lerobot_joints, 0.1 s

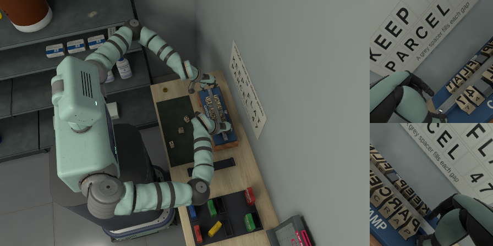R joints 72 22 -76 85 55 -90 111, 538 22 80, 7 0 -100, 100 2 7, 20, tips 12 17 105, 13 62 105, 5 37 62. L joints 61 67 -71 109 56 -68 93, 532 250 111, 6 0 -100, -100 -3 -6, 24, tips 12 -14 105, 13 -65 105, 5 -36 62. Torso joints 281. Base. Camera 280 -512 1321, 7 45 -89, 97 -24 -4
{"right_j1.pos": 71.5, "right_j2.pos": 22.1, "right_j3.pos": -75.5, "right_j4.pos": 85.3, "right_j5.pos": 54.9, "right_j6.pos": -90.0, "right_j7.pos": 110.7, "right_grip.pos": 25, "right_thumb_x.pos": 12.2, "right_thumb_y.pos": 16.5, "right_thumb_z.pos": 105.0, "right_index_x.pos": 13.2, "right_index_y.pos": 61.9, "right_index_z.pos": 105.3, "right_middle_x.pos": 5.2, "right_middle_y.pos": 36.5, "right_middle_z.pos": 62.3, "left_j1.pos": 61.3, "left_j2.pos": 67.3, "left_j3.pos": -71.0, "left_j4.pos": 109.1, "left_j5.pos": 55.9, "left_j6.pos": -68.4, "left_j7.pos": 93.0, "left_grip.pos": 30, "left_thumb_x.pos": 12.4, "left_thumb_y.pos": -13.9, "left_thumb_z.pos": 104.6, "left_index_x.pos": 12.7, "left_index_y.pos": -64.5, "left_index_z.pos": 105.1, "left_middle_x.pos": 5.3, "left_middle_y.pos": -36.4, "left_middle_z.pos": 62.4, "t1.pos": 281.0, "forward.pos": 0.0, "left.pos": 0.0, "turn_left.pos": 0.0}

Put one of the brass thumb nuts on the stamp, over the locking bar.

{"right_j1.pos": 71.4, "right_j2.pos": 22.1, "right_j3.pos": -75.7, "right_j4.pos": 85.2, "right_j5.pos": 54.5, "right_j6.pos": -89.8, "right_j7.pos": 110.7, "right_grip.pos": 23, "right_thumb_x.pos": 12.2, "right_thumb_y.pos": 18.4, "right_thumb_z.pos": 104.0, "right_index_x.pos": 13.1, "right_index_y.pos": 61.7, "right_index_z.pos": 105.3, "right_middle_x.pos": 5.2, "right_middle_y.pos": 36.6, "right_middle_z.pos": 62.5, "left_j1.pos": 59.2, "left_j2.pos": 71.2, "left_j3.pos": -70.3, "left_j4.pos": 115.6, "left_j5.pos": 56.8, "left_j6.pos": -75.3, "left_j7.pos": 102.7, "left_grip.pos": 30, "left_thumb_x.pos": 12.6, "left_thumb_y.pos": -14.2, "left_thumb_z.pos": 104.6, "left_index_x.pos": 12.8, "left_index_y.pos": -64.9, "left_index_z.pos": 105.0, "left_middle_x.pos": 5.3, "left_middle_y.pos": -36.5, "left_middle_z.pos": 62.5, "t1.pos": 280.9, "forward.pos": 0.0, "left.pos": 0.1, "turn_left.pos": 0.0}
